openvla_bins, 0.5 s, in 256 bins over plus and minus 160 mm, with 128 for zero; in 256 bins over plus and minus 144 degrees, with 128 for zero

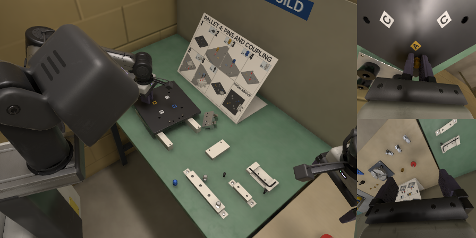R 317 148 530, 0 64 76, -26 -74 62, 94. L -132 -88 1092, 0 64 77, -41 70 -58, 16. Base. Camera 847, 0 -64 -77

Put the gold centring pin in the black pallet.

128 128 128 128 128 128 255 128 130 131 128 128 128 0 128 128 128
